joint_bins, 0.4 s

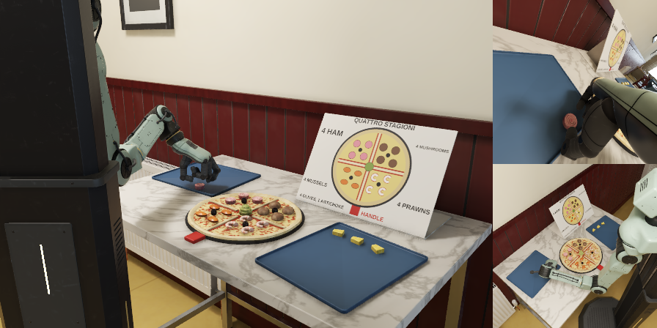R joints 11 8 100 -38 -103 78, 502 -206 885, 0 0 -100, -16 -99 0, 27, tips 22 24 129, 22 88 130, 8 52 90, -13 49 80. Torso joints 730. Base. Camera -917 -423 1390, 96 4 -29, 3 -100 -1

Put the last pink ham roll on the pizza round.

128 127 122 129 134 133 60 128 128 128 128 128 128 128 128 128 128 128 128 128 128 128 128
